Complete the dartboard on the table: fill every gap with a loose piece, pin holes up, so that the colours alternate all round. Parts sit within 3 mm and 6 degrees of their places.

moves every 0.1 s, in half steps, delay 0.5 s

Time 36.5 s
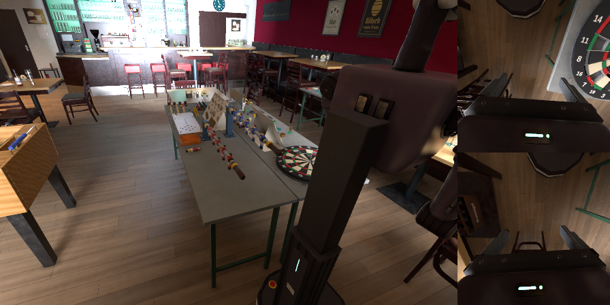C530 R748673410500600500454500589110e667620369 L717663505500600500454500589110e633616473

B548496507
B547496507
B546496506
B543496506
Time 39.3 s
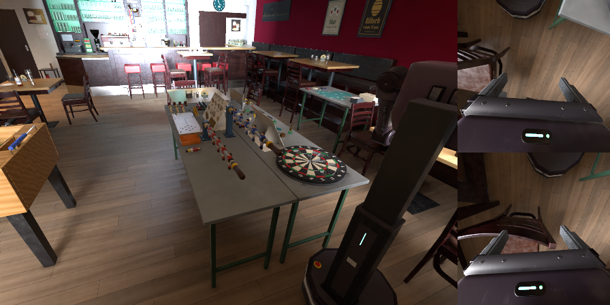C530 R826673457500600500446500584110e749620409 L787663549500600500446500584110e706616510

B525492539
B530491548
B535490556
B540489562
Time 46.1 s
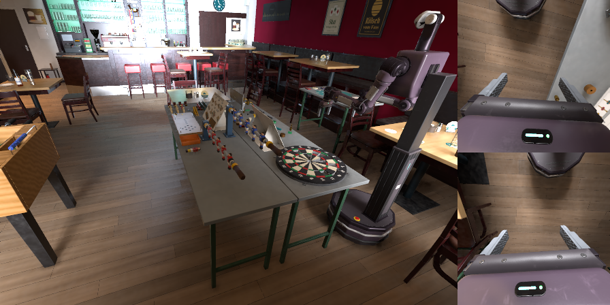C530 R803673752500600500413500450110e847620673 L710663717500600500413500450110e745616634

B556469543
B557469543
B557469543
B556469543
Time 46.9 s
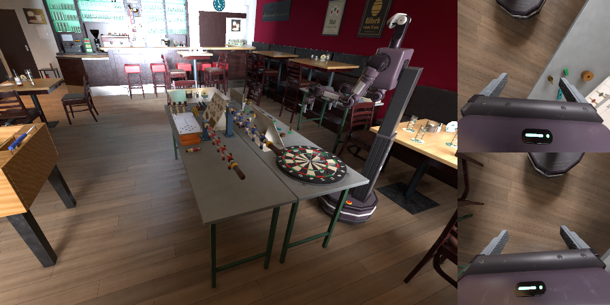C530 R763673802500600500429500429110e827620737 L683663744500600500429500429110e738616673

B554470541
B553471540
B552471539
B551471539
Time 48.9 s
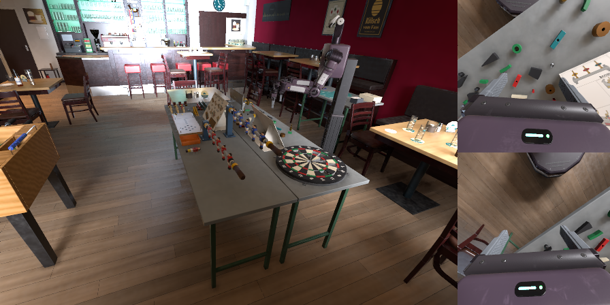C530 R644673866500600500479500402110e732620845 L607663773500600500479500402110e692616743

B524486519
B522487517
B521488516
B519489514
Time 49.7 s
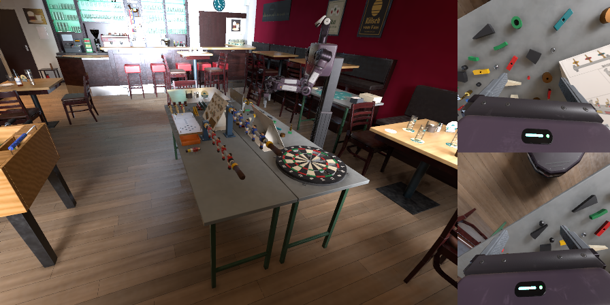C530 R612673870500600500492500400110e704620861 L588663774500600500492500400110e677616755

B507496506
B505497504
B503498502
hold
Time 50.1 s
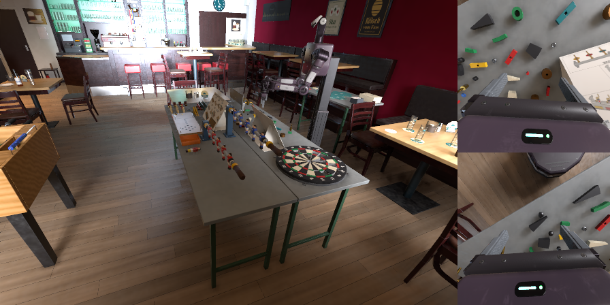C530 R604673871500600500495500400110e696620864 L583663773500600500495500400110e672616757

hold
hold
hold
L498496502500502502500
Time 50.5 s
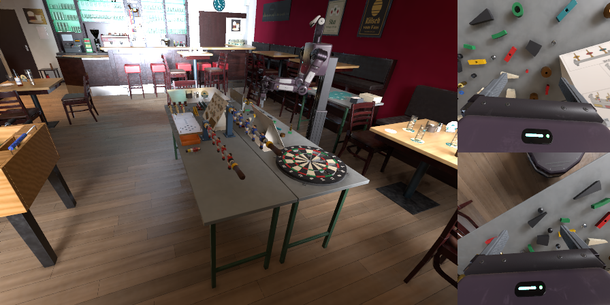C530 R602673871500600500496500400110e693620866 L582663773500600500496500400110e671616758

L493490505497504504500
L488484510497506506500
L483476513494510509500
L476470518491516513500
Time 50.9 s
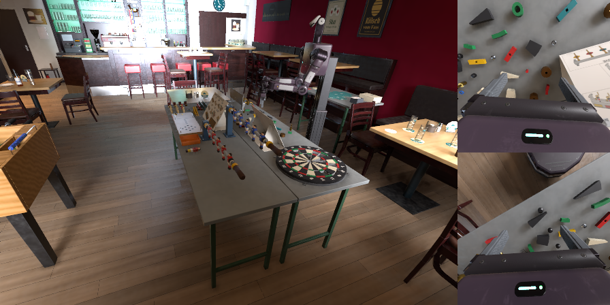C530 R602673871500600500496500400110e693620866 L582663773500600500496500400110e670616758

L473464523489518514500
L472460531489520516500
L471456535486524520500
L472454539486528522500
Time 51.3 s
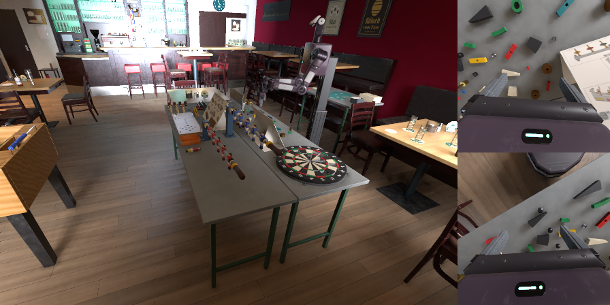C530 R602673871500600500496500400110e692620866 L579660775496600497491497400110e669616757

L474456542484530521500
L476458548481534523500
L473458556481540527500
L467462565479550533500e461474462
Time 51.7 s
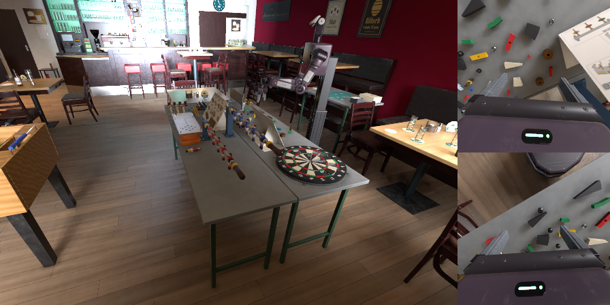C530 R602673871500600500496500400110e692620866 L572652782482598489476485404110e664614754

L465470577481562535500e457466459
L475486587481572533500e451458458
L494504584485576526500e450452456
L513516570491572517500e450444452
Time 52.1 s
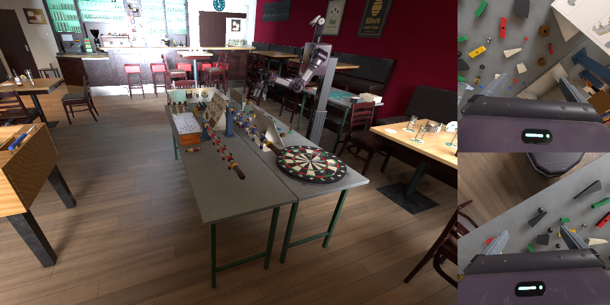C530 R602673871500600500496500400110e693620866 L564641795458589484454463419110e656610748

L525512550498560508500e449432449
L534504525509542498500e451422450
L539502497513526486500e457416449
L547506470513514476500e465414450
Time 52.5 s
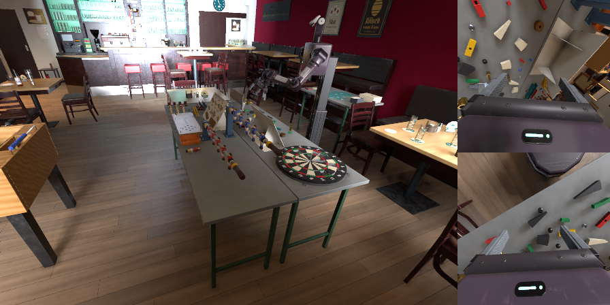C530 R602673871500600500496500400110e693620866 L560640813435576502431441458110e646601738

L551514445508504469500e473414452
L556520421503496464500e484420456
L559518406498486459500e492424458
L561514394494478458500e497428465
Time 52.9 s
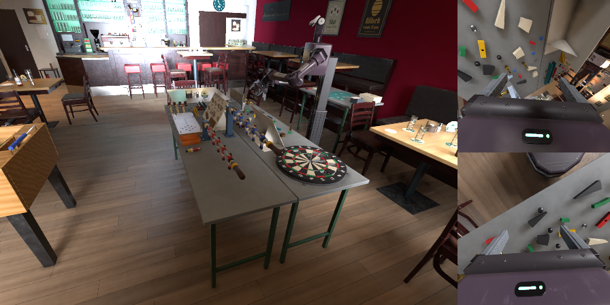C530 R602673871500600500496500400110e693620866 L567642816441577524420446476110e636585726

L560510389492474460500e502434468
L560504391489470461500e506440469
L558498399488468465500e507444475
L556494411488468469500e508454479
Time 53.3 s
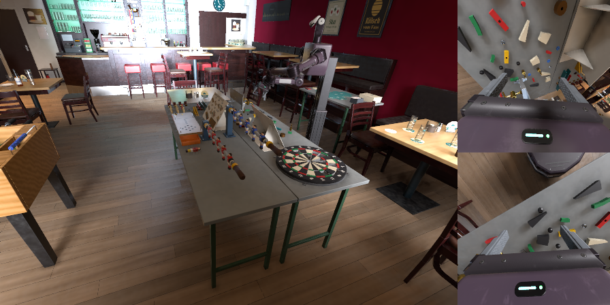C530 R602673871500600500496500400110e693620866 L578646801459588524410466472110e633567715

L552490422489470473500e509466483
L545490437490474480500e509470485
L536490452493480484500e506476491
L527492467494484489500e505486493
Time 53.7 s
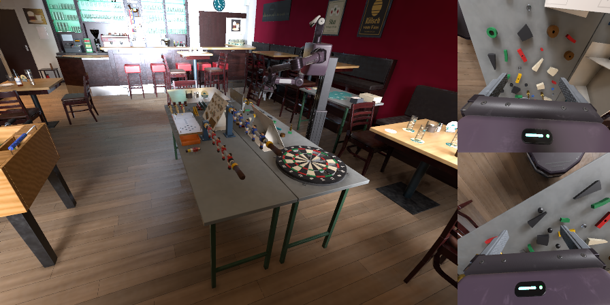C530 R602673870500600500496500400110e693620866 L590648777482598511412489454110e634554708

L516494481495490493500e500496500
L507496493e495496505
hold
hold
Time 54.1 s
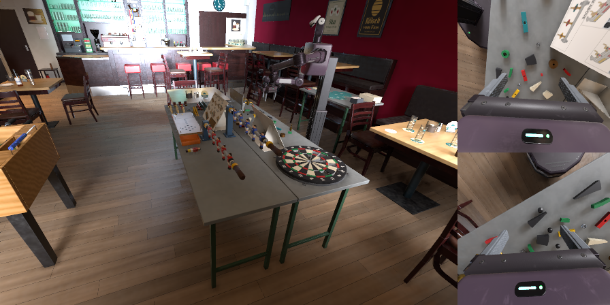C530 R602673870500600500496500400110e693620866 L600646762497600502421499438110e637547703

L502498502500500500500
hold
hold
R496498497500498502500
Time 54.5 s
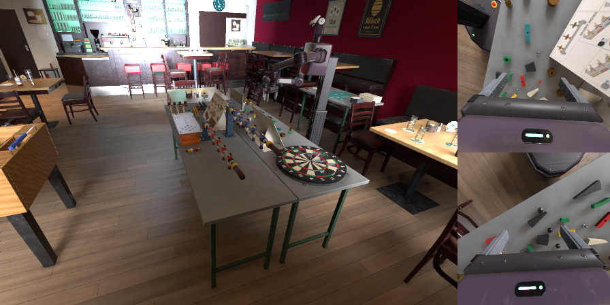C530 R602673870500600500496500400110e692620866 L602646759500600500424500435110e638546703

R486494489501494504500
R472490478503490507500
R459486470504484511500
R448482461506480513500
R440478452507476516500
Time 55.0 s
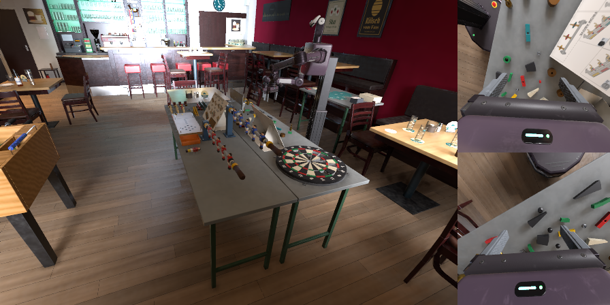C530 R601673870500600500497500400110e692620866 L602645760500600500424500435110e638546703

R434474442508472520500
R430472431508466522500
R429468427510464522500
R429468423513460525500
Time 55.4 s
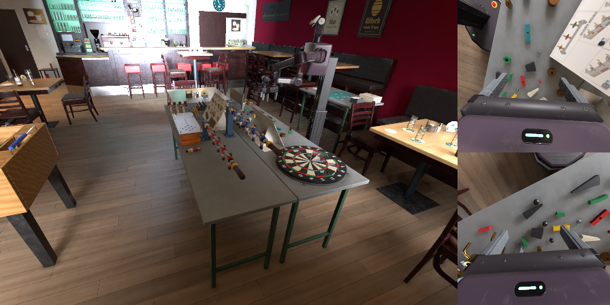C530 R592670864492600503508503400110e687619867 L601646760500600500424500435110e638546703

R434470420515458525500e437478518
R440474421516456523500e435474520
R445480428518454522500e435468518
R453488438520454522500e437464518
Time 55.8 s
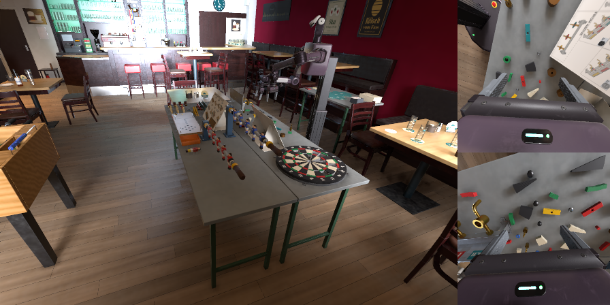C530 R576664849476597506531513406110e677617870 L601646760500600500424500435110e638546703

R459494449522454521500e437458520
R464504466525454517500e437454520
R466510487526456513500e439450521
R465512501524458511500e443446522
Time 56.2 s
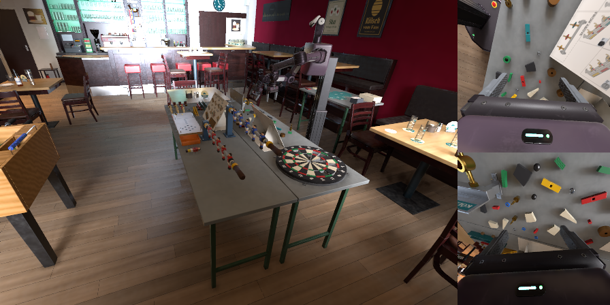C530 R562659832457590508556533424110e664611874 L601646760500600500424500435110e638546703

R465504503517456509500e442438523
R473494493505454505500e444428528
R492486488497456495500e448424527
R512486500495462485500e455422524
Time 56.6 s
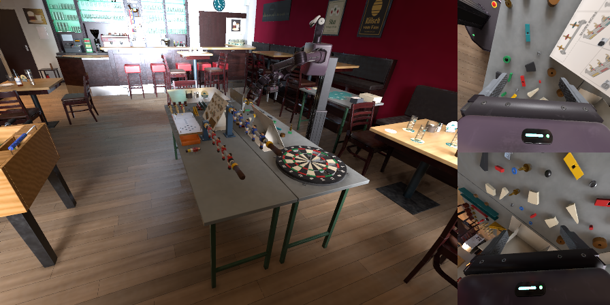C530 R553660823443582507571553455110e651602880 L601646759500600500424500435110e638546703

R526488521497470475500e461420521
R534488545500478469500e466418518
R538488566505488466500e473424513
R543484584507498465500e479430512
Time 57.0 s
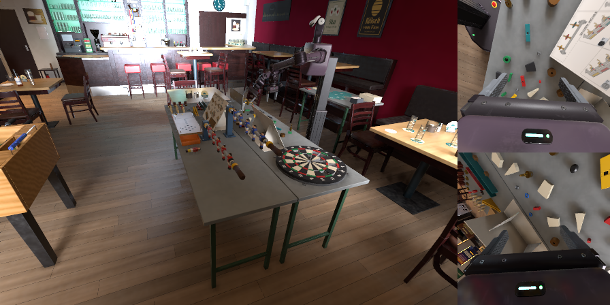C530 R547660822440580493580558484110e639587886 L601646760500600500424500435110e638546703

R544480590509504465500e484436509
R543474592510510467500e487438506
R542470588510514469500e493446505
R540468579509516473500e495458503
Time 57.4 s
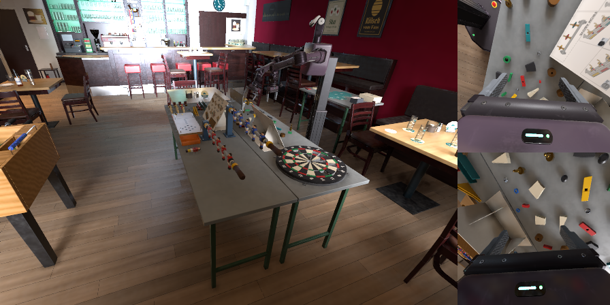C530 R553658831461591484592540499110e632569892 L601645760500600500424500435110e638546703

R536468568508516477500e496462499
R532472557506516481500e494466497
R524476543505512485500
R519482530504508491500
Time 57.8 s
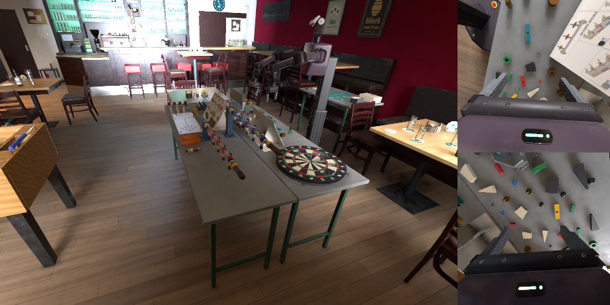C530 R562653852483598493598516494110e631555896 L601645760500600500424500435110e638546703

R511490516503506494500
hold
R504498501500500500500
hold
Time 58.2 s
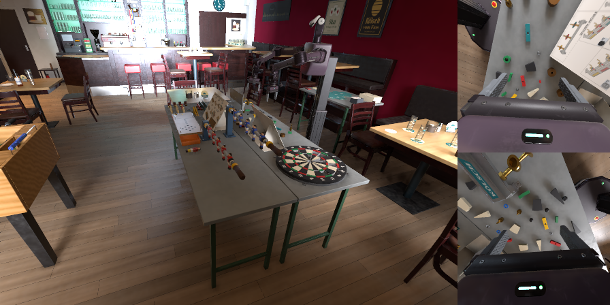C530 R569646865499600499598501482110e631548898 L601645760500600500424500435110e638546703

hold
hold
hold
R504498501
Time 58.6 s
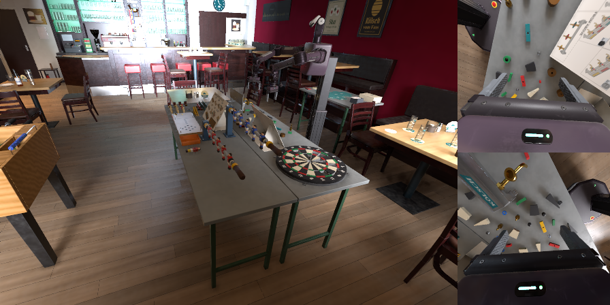C530 R570645867500600500598500480110e631547899 L601646760500600500424500435110e638546703

R506498501
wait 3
R504502501 L502500500
R504510501e494510491 L502510500e495514503
R504522501e494524491 L504522501e495528503
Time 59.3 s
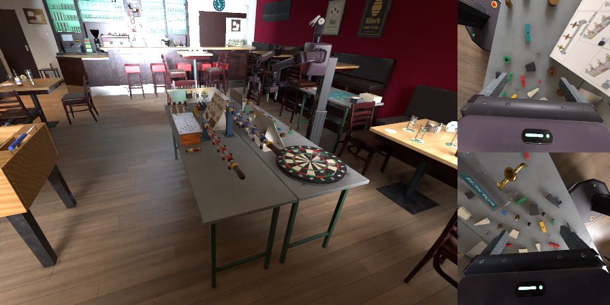C530 R570645867500600500598500480110e631547899 L601646760500600500424500435110e638546703

R502534498e496536491 L504534501e497536504
R502544498e496546489 L502544500e495544503
R502546500e496546489 L502546500e495544505
R504544501e496544491 L502544500e495542505
R504540501e497544493 L502540500e495542503
